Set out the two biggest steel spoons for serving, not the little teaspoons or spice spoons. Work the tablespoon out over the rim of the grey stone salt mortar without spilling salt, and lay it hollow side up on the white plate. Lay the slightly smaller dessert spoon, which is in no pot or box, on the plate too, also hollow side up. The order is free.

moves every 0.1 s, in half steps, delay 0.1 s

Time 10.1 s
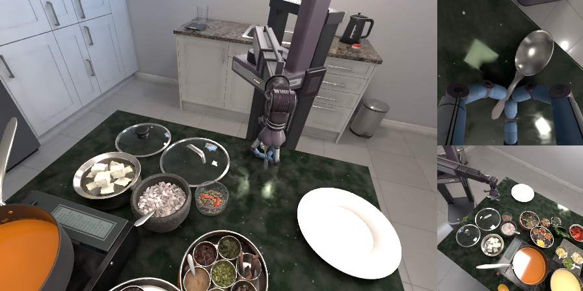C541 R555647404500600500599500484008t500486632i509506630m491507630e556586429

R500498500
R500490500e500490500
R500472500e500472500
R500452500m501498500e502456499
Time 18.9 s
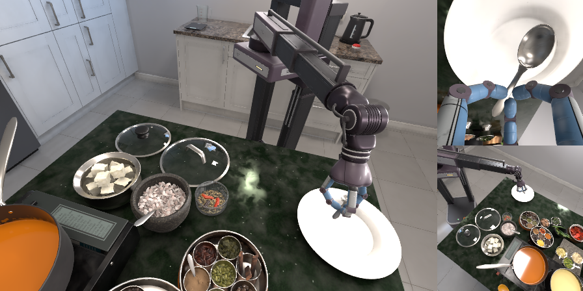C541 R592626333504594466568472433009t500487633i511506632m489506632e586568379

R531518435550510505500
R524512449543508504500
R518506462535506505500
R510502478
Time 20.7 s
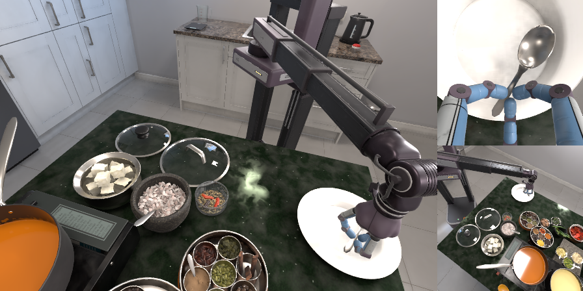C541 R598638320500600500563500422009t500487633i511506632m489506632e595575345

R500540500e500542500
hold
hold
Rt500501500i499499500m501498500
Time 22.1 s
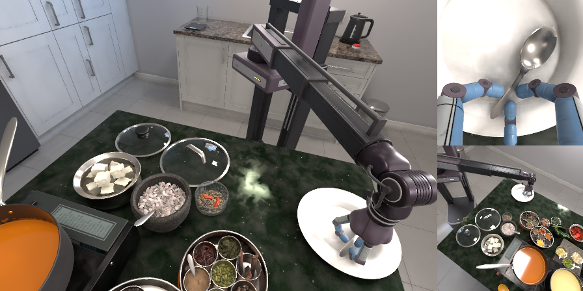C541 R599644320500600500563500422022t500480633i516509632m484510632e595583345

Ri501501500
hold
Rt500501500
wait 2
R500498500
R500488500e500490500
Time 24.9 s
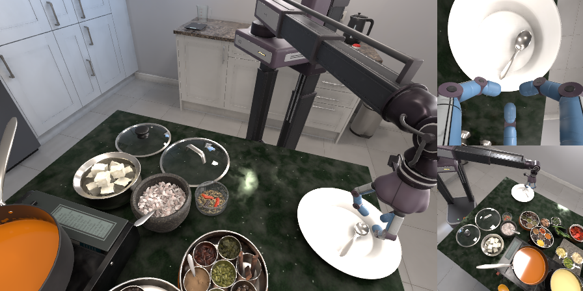C541 R597613320500600497564497423032t500476633i521512633m479512633e593551347

R420482501452492499500
R409476502451492501500
R393470500451490503500
R380466499455488506500
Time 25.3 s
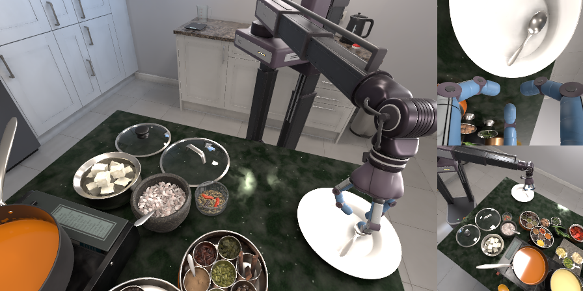C541 R586611320501597474567480428034t500475633i521512633m478512633e583551361

R368466497460488508500
R360470499467488510500
R357478496478488514500
R355486496487488514500
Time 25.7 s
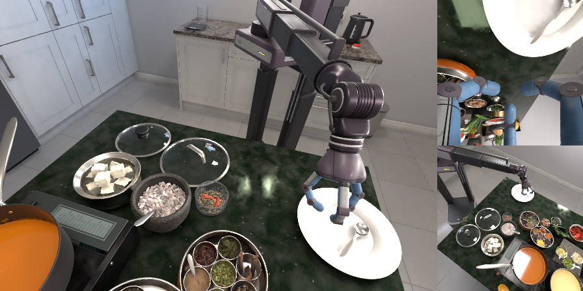C541 R567606319500589454572467438034t500475633i521512633m478512633e566551372

R354494495494488518500
R354496495498490516500
R354498495501490517500
R354498495501490517500
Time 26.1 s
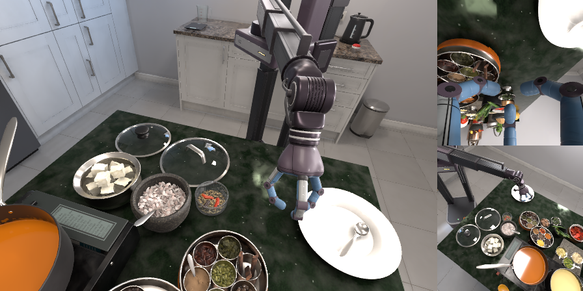C541 R545604318497586449578470445034t500475633i521512633m478512633e549551374

R353498493501488517500
R353498493503488518500
R353500493503490518500
R354500495503490518500
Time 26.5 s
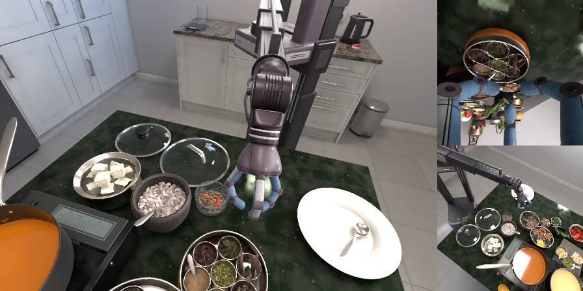C541 R523604317492585449583477450034t500475633i521512633m478512633e531551373

R354502495505490517500
R354504495507490517500
R353504493511490515500
R353506493511490515500
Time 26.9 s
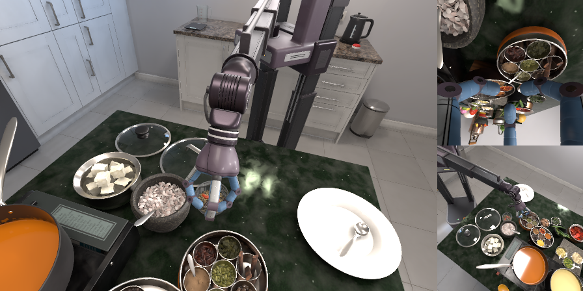C541 R500604316487586450588486454034t500475633i521512633m478512633e514551371

R353504493511488515500
R358502493508488514500
R377500496505490513500
R405498497502492510500
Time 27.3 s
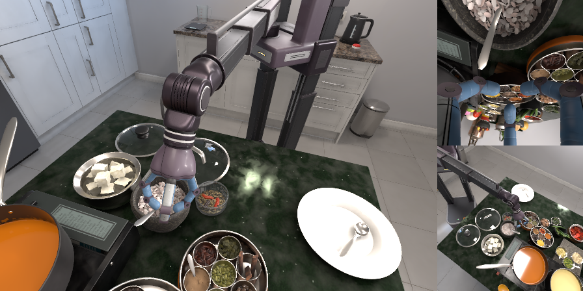C541 R478605315483587454591496459034t500475633i521512633m478512633e496551367

R441498499
hold
R487500499
hold
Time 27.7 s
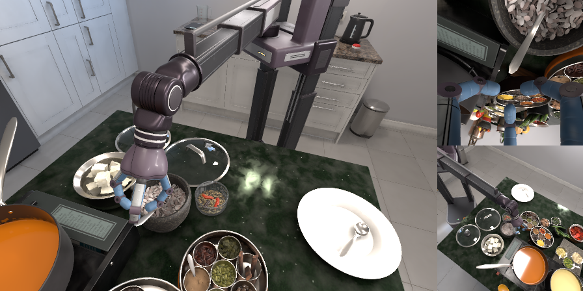C541 R466605314482587454593500462034t500475633i521512633m478512633e486551366

hold
R500500500
R501500502
R503500507500492500500
R503500512500486500500
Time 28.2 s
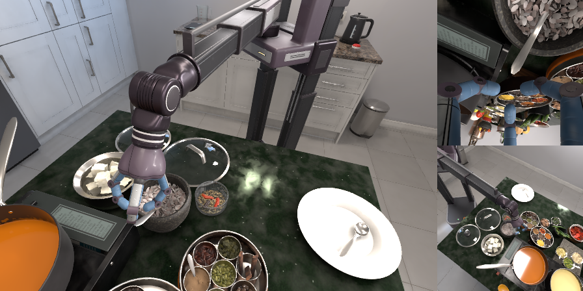C541 R465605314481587454593500462034t500475633i521512633m478512633e486551366

R503500512500486500500
hold
R502500504
hold
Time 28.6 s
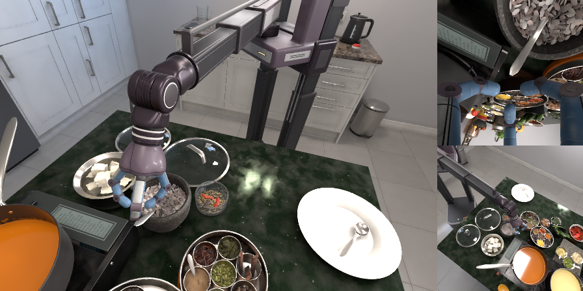C541 R466605316484587453595500468034t500475633i521512633m478512633e485551368

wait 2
R500510500e499510503
R500526500e499528503
R500548500e499544498
R500564500e498556496
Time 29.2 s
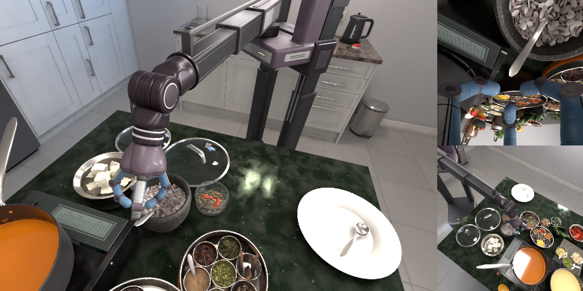C541 R466606316484587453595500469034t500475633i521512633m478512633e485552368

R500572500e498562494
R500570500e499564498
R500558500e500562504
R500540500e501542506
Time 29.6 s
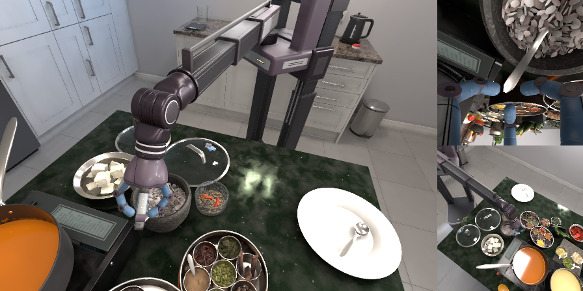C541 R466615316485588454595500469034t500475633i521512633m478512633e484561367

hold
hold
hold
Ri504501502
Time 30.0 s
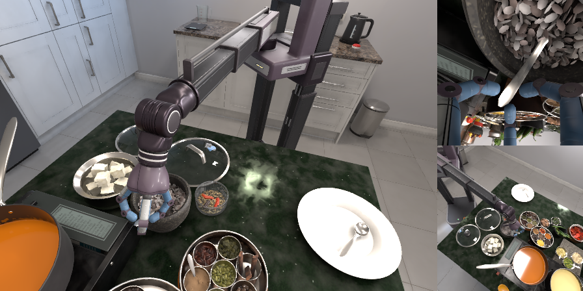C541 R466620316485587453595500469032t500475633i519512631m478512633e485566368

hold
Ri505501503
Rt500503500i503499503m502499500
Rt500509500i497496502m507496500
Rt500512500i493494502m511494500
